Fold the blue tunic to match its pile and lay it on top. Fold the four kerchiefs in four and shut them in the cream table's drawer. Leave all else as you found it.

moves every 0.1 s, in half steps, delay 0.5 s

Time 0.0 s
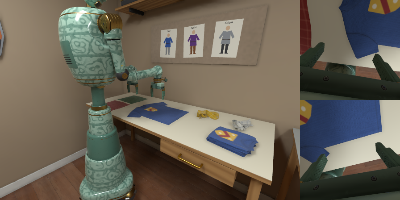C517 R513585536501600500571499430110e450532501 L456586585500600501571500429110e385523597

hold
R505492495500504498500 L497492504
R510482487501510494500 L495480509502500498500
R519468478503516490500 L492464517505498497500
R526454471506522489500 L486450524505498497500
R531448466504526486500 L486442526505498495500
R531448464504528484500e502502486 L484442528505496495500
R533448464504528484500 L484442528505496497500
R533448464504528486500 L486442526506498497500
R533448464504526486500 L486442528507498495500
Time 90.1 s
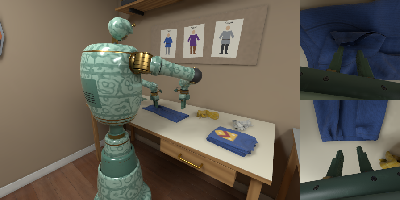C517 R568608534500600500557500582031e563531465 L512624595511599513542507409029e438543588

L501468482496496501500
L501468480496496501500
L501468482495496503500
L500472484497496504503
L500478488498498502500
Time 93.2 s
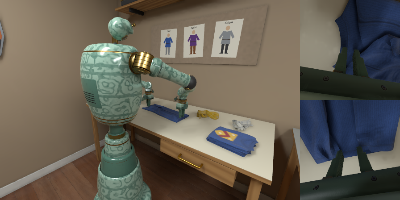C517 R565629536499600500572501569031e558542471 L493630612500600499568500427014e430546592

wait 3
R500500500
L500502498
R498502500
L500502500
R500502500
R500502500 L498502498
R498502498 L497502495
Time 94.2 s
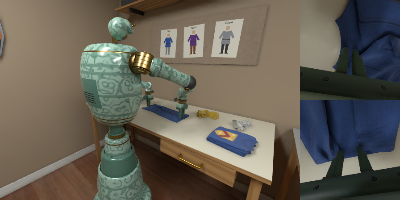C517 R565629536499600500572500569031e558542471 L493630612500600500568500426010e430546592

R497502495 L493502495500498500500
R493502493500498498500 L487502490
R491502491500496500500 L482502487500498500500
R488500486500496500500 L476500483500496500500
R486500484500496500500 L471500478500496500500
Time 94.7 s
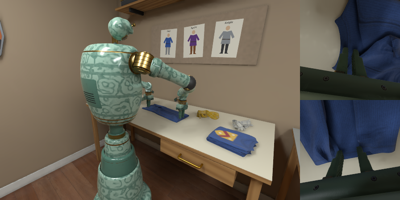C517 R565630536499600500572500569031e557543472 L493631612500600500568500427010e430546591

R482502481500496500500 L467502473498496500500
R481502479500496500500 L464502471498496500500
R481502479500494500500 L462502470500494500500
R481502479500494500500 L460502468500494500500
R479502477500494500500 L458502468500494502500
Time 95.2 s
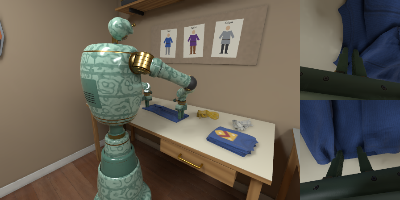C517 R562631533500600500570500571031e558543469 L488632608500600501570500429010e423546595

R479502477500494500500 L460502468500494502500
R481502479500496500500 L462502468498494500500
R481502479500496502500 L462502470498496500500
R482502481500496502500 L465502473500496500500
R484502484500496500500 L469502475500496502500
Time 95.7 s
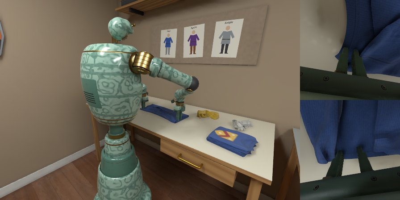C517 R558631528500600500567500574030e559543464 L478632600500600500573500432010e414546597

R488502486500496500500 L475502480
R490502486 L480502485500498500500
R493502491498498500500 L485502490500498500500
R495502493 L491502493
hold
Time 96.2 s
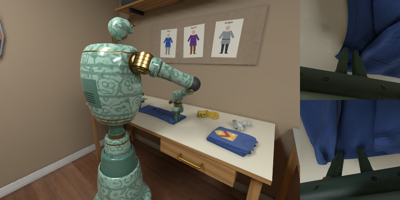C517 R553632523500600501564500577030e560543459 L468632593500600500576500436010e404545599

L498502500
hold
hold
R500498500
R500494500
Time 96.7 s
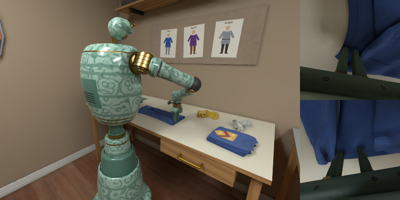C517 R551632520500600500562500579030e561543458 L464632589500600500577500437010e400545599

R500490500
R500486500502502500500
R500482500
R502484502500502500517
R503488506
R505494511500504500520
R507498511
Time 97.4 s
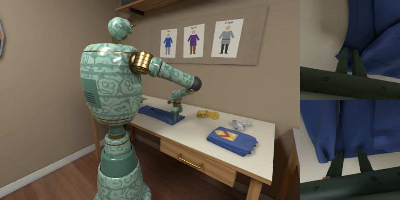C517 R551630520500600500562500578031e561542457 L464632589500600500577500437010e400545599

R507498511500504500511
R507500511
R505504511500502500500
R501508506
R500512500
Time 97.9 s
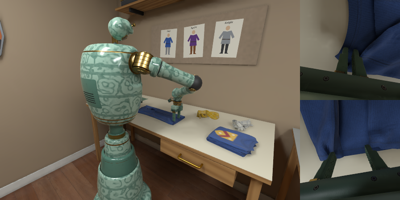C517 R552627522500600500564500577065e561541458 L464632589500600500577500437010e400545599

R500512500
R500508500
hold
hold
hold
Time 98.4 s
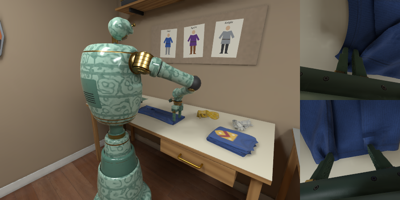C517 R553629524499600500566500575076e561542460 L464632589500600500577500437010e400545599

R500500500
hold
hold
R500502500
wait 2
R498500500500500500497
R500502500500500500496
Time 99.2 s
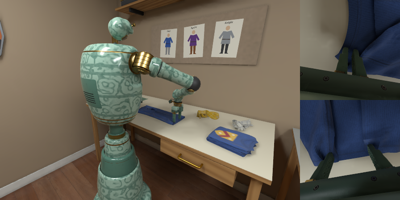C517 R553630524500600500566500575076e560542460 L464632589500600500577500437010e400545599

hold
hold
R500502500500500498497
R502502502
R503502505500500500492
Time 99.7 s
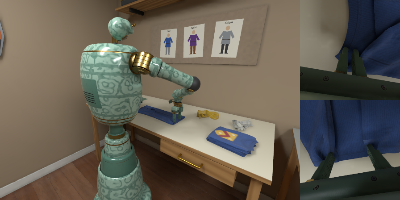C517 R553631524500600500566500575072e560543460 L464632589500600500577500437010e400545599

R505500505
R505500507500502500492
R505500507
R505500507500500500490
R507500507500500500490
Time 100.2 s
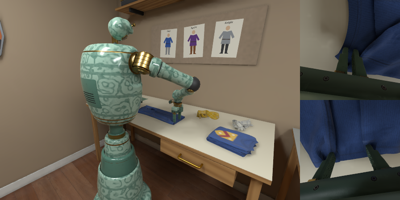C517 R553631525500600500565500576061e560543461 L464632589500600500577500437010e400545599

R507502507500500500494
R505500507
R505500505500500500496
R505502505
R503502505500500500497
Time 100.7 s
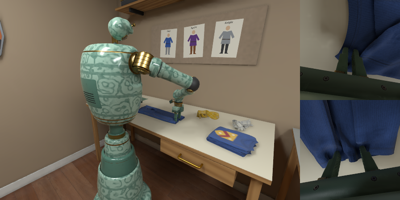C517 R555631527500600500566500575043e560543463 L464632589500600500577500437010e400545599

hold
hold
R500500500
hold
R500502500
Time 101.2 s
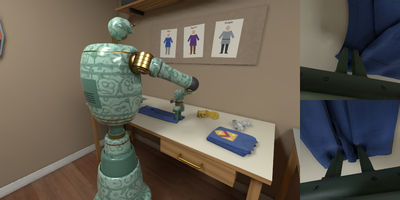C517 R556631528500600500566500575030e559543464 L464632589500600500577500437010e400545599

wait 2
R500490500 L498490502
R500476498500500498500 L498478502
R501462496500502498500 L501464504500504500500
R501456494500508500503 L506456501500508500503
R501456492500514500500 L514454498500516500500
R502460488500520500500 L521458493500522502503
R502460486500524500500 L523458491500526502500
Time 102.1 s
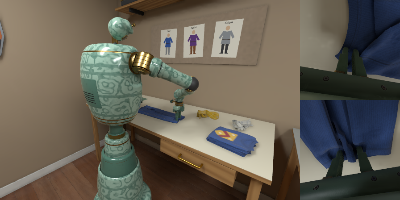C517 R557631528500600500566500575030e559543464 L464632589500600500577500437010e400545600

R502460486500524500500 L524458489500526500500
R502462486500524500500 L524458489500526500500
R502464488500522500500 L523458491500526500504
R501470490500518500500 L519466493500520500500
R499478492498514502500 L513478494500514500500
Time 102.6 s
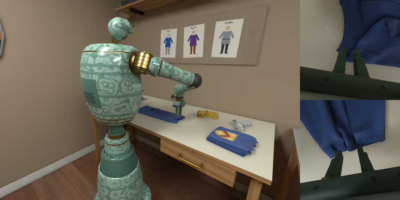C517 R557619526501600500575499566033e563536459 L467620589499600500568501427016e401539602

R501488494 L506488497500508500500
R500496498500502500500
hold
hold
hold
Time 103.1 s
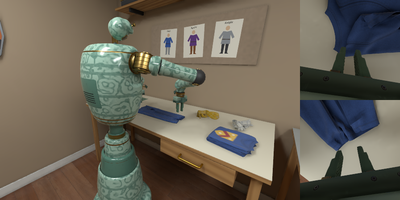C517 R558609523501600501587499550033e565531455 L473609587500600500550500414020e406534603

R500502502500498500500 L500502498500506500500
R500504502500496500500 L505506497500514500497
R497508504500494500500 L509508495500522500500
R497510504500492500500 L511508493500528500500
R499510504500490500500 L511510491500532500500
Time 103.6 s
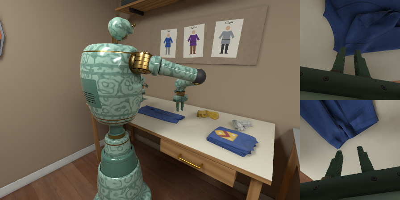C517 R558608522501600500588499548033e565531454 L474608586500600500548501412020e406534603

R499510504500490500500 L511510493500532500497
R497510506500490500500 L511510493500530498500
R497510506500490500500 L511510491500530498500
R497510504500492500500 L511510493500530500500
R499510504500492500500 L511510493500532500497
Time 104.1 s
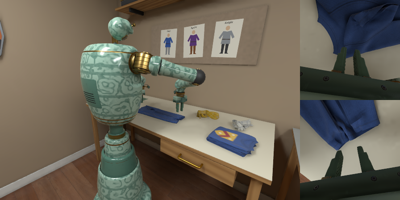C517 R558610523501600500585500553033e565532455 L476610585499600500531500405017e408536603

R499510504500490500500 L511510491500532500500
R497510504500490500500 L511510493500530500500
R497510504502492500500 L511510493500530500500
R497510506502492500500 L511510491500530498500
R499510504500490500500 L511510493500530498500
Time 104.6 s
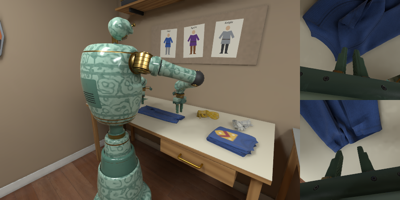C517 R557613525500600500580500560033e564534457 L479613584499600500502500400011e411538601

R499510504500490500500 L511510493500530500497
R499510506500492500500 L511510493500530500500
R497510506500492500500 L509510493500532500500
R497510504500490500500 L509510491500532500500
R497512504500492500500 L511512491500530500500
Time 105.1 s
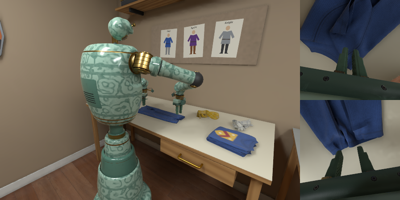C517 R557617526500600500574500568033e563536459 L483617582500600500469500405011e415541599

R497524504500494500500 L511522495500522500500
R500536502500494500500 L508534497500516498504
R498540502 L505536497500508498504
R498534500 L500532498500502500497
R500520500 L500518498
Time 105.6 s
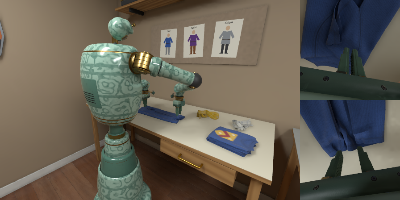C517 R556620528500600500568500574033e562538461 L486620580499600500443499418006e419544597

hold
hold
hold
hold
hold
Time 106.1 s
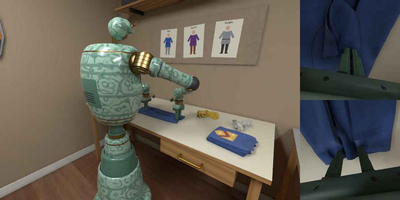C517 R556629528500600500566500575033e559543463 L487628579499600499437499423004e421548594

hold
R498500500 L498500500
R498502500 L498502500
L500502500
R500502498
L500500500
L500502500500500500504
R498502500
R498502500500500500504 L500502502500500500508
R498502498 L501502504
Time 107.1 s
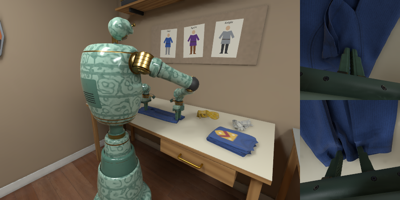C517 R556630528500600500566500575033e559543463 L487629579499600500437499423004e421549594

R498500498500500500508 L505500505500500500510
R497500495 L507500507
R497502495500500500504 L507500509500500500512
R497502495 L507502509
R495502495500500500506 L509502511500500498514
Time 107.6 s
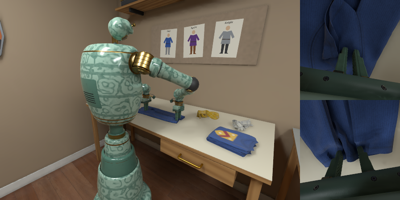C517 R556630528500600500566500575033e559544463 L487629579499600499437499422013e421549594

R495502495 L510500512
R495502495500500500505 L510500512500500500514
R495500495 L510500512
R495500495500500500505 L509502511502500500513
R497502495 L509502509
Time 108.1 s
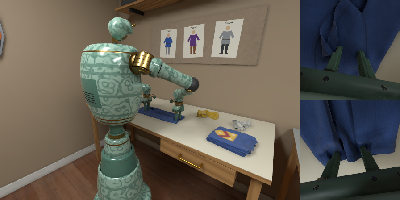C517 R555631527500600500566500575052e559544463 L489630582499600499437499422048e423549593

R497502495500500500503 L509500509500500500510
R497502495 L509500509
R497502495500500500503 L507502509500500500506
L505502507
hold
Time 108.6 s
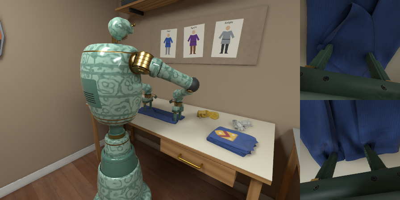C517 R554631526500600500566500575061e559544462 L492630585499600500437499423076e425549592

R498500498 L502500502
hold
R498502498
L500502500500500498503
hold
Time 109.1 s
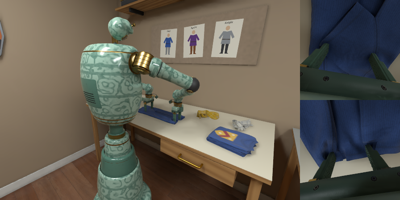C517 R554631525500600500566500575067e559544461 L494631587499600499437499423092e427549591

L500500500
hold
hold
hold
hold
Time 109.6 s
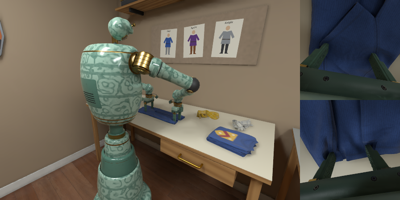C517 R553631525500600500566500575067e559544461 L494631588500600499437500423095e427549591

R500486500 L500486500
R500468498500502500496 L498470500502498500490
R500452498500508500500 L494454503502494500490
R499444496500514500491 L485446508500488500479
R501444494500520500500 L478446513498482500500
R501450494500526500490 L469452518500476502473
R501454492500530500500 L467454520500472502500
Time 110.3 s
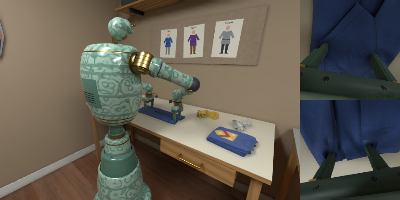C517 R553629525500600500566500575066e560543461 L494629588500600500437500423095e427549591

R501456492500530500496 L469456518498474500492
R501466494498524502500 L476464515500478500500
R501476496498518502500 L482474510500484502500
R503486496 L489488505
R500496498500502500500 L498496502500498500500
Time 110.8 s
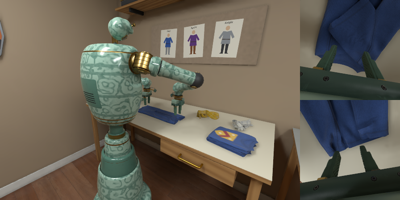C517 R554614523500600501580499560044e564535456 L488614592500600500453500412058e418540599

hold
R498500500
hold
hold
B500497499
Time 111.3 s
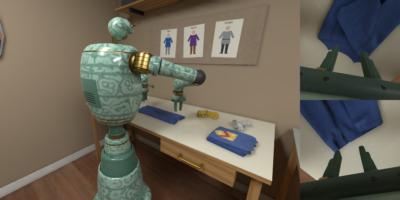C517 R554608522500600500588500548040e565532454 L484608594500600500464500407050e414536601

B500489496
B501477492
B501466489
B501458486
B501452484
B502450483
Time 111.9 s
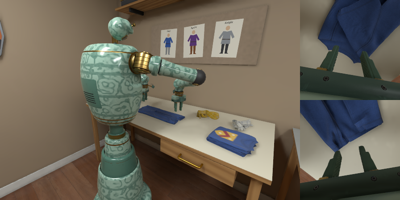C517 R555608521500600499588500547040e566532453 L486608593500600500463500407050e416536600

B502450483
B501454484
B501462487
B501472491
B500482494
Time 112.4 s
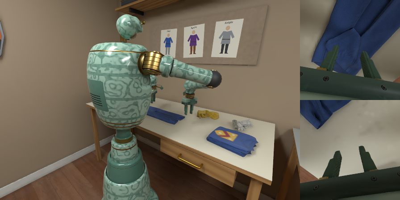C517 R575608499500600500590500543040e582532431 L510608575500600500458500409050e440536586

hold
hold
L496500501
hold
hold
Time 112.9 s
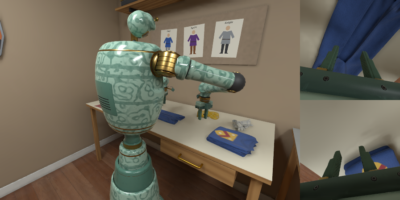C517 R590609481499600500592501539040e593532414 L528608560500600500455500411050e458536575

hold
hold
R489496507500506500500 L505498497500494500500
R480496511500512500500 L513496494500486500497
R471494518500518500500 L523492491500478500500
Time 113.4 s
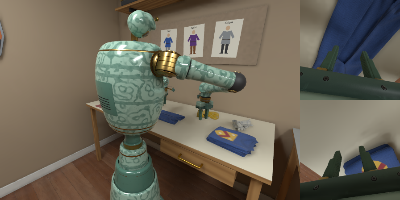C517 R590609481500600500592500539040e594532412 L528608559500600500454500411050e459536574

R462490525500522500497 L528490488500474500500
R458490528500524500500 L530490486500472500500
R458490528500524500500 L530492486500470500500
R458490526500524500500 L530492486500470500500
R458492526500524500500 L530490488500470500496
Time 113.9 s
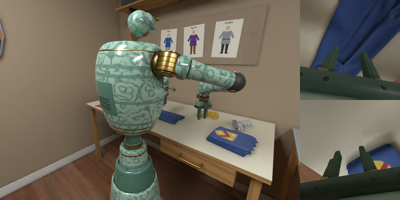C517 R588608482500600500595500533040e594532413 L530608558500600500461500408047e461536573

R458490528500524500500 L530490488500470500500
R458490528500524500500 L530490486500472500500
R458490526500524500500 L530490486500472498500
R458490526500526500497 L530490486500470498497
R458490526500526500497 L530490488500470500500
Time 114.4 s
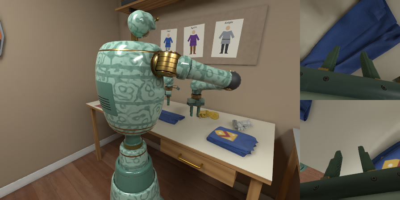C517 R575605491500600500600500508037e593532424 L540605554499600500491500400043e471535569

R458490526500524500500 L530492486500470500500
R460490529500524500500 L530492486500470500500
R460492529500524500500 L530490488500472500497
R458492526500524500500 L530490488500472500500
R458490526500524500500 L530490486500470498500
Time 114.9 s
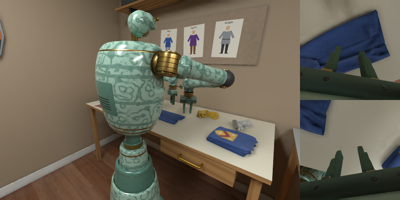C517 R563603498500600500599500484034e591531434 L548603551500600500519500402040e479533565

R458490526500524500500 L530490486500470498500
R458490526502524500497 L530490486500472500496
R458490528502524500497 L532490486500472500500
R458490526500524500500 L530490488500472500500
R467492522500520500500 L523492491500476500500
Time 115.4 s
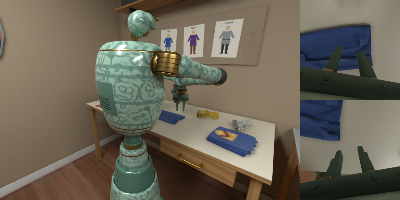C517 R552601506500600499592500461034e588529446 L557601548500600500546500411037e487531560

R476494515500514500500 L515494492500484498500
R487496506 L509498495500492498500
R496498501
hold
hold
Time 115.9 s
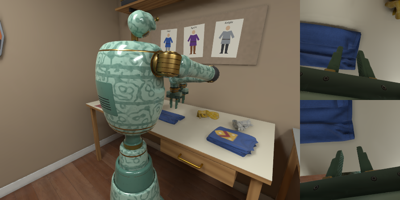C517 R542598513500600499582500443031e583527455 L564599545499600500566500425033e493530554

R500500500
R500510500e501502504 L500510498e500518500
R500526500e505508509 L500528498e500544502
R500542500e507520511 L498544500500500502500e499562504
R500550500e506528513 L498552502e499566504
R500546500e507528511 L500546500e499560508
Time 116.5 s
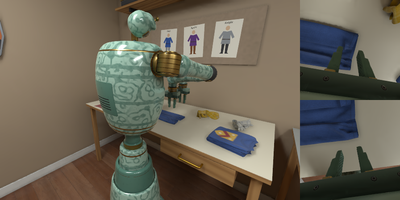C517 R540598514500600500580500440031e581527458 L566598544500600500570500429033e495529552

R500540500e507526511 L500540500e501554510
R498540498e507526511 L500538500e498552512
R498536498e508522513 L498536500e498552514
R500522500e509510511 L498522500e500542516
R500506500e505496509 L500504498e499520510
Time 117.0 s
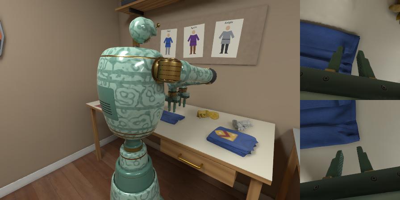C517 R540609514500600500580500440031e583533461 L566610544499600500570500429033e495545552

Le500504502
hold
R498500498
hold
R500502500 L498504500
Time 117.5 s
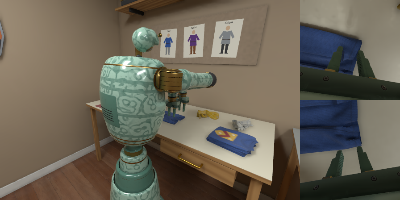C517 R540617514500600500580500440031e585537463 L566617544500600500570500429033e495555556

R500510500 L498510500
R500520500500502498500 L500518500
R502528500 L500530498
R504536499502502500500 L500536498
R502538498 L498538498
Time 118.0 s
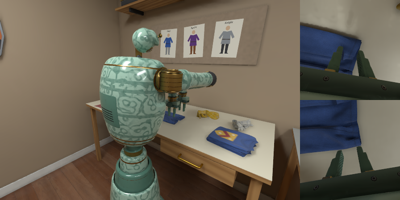C517 R540617514500600500580500440031e585536464 L566617544500600500570500429033e495556556

R502536498500502500500 L500536498502500498500
R502528500 L498528500
R500518500 L498518500
R500508500 L500508500
R500502498
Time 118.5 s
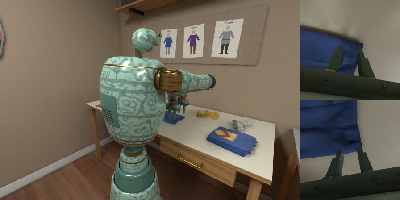C517 R541624514500600500579500438031e584540464 L566624544499600500570500429033e495559554

hold
hold
hold
R498502500 L500502498
R498504500 L500506498
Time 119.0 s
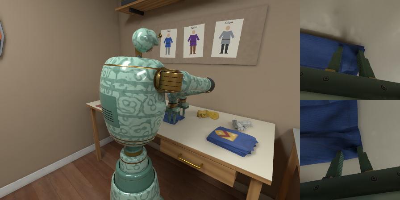C517 R541630514500600500578500438031e583545464 L566630544500600501570500429033e495562552

R500506500 L498508500
R500508500 L498506500
R500508498 L498506500
R500506498 L500506500
R500506500 L500506500
R500506500500500500497 L500506500500500500496
